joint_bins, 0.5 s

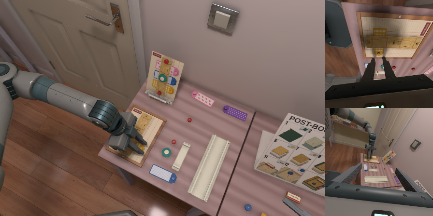R joints 23 49 21 123 -63 90 -41, 459 -292 1117, 25 89 -38, 95 -16 26, 128. L joints 72 52 -88 128 71 -64 8, 492 134 830, 13 -39 -91, 94 34 -1, 27. Torso joints 663. Base. Camera 309 -94 1735, 36 26 -89, 59 -81 0

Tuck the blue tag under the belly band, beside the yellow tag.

128 128 128 128 128 128 128 255 119 85 134 143 77 88 242 55 128 128 128 128
